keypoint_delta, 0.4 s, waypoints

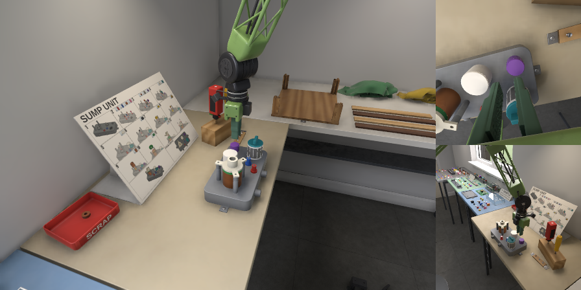R 54 441 747, 0 100 0, 34 0 94, 19. Camera 546, -1 53 85, 100 2 0

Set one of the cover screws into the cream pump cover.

R517564631500500501500500501
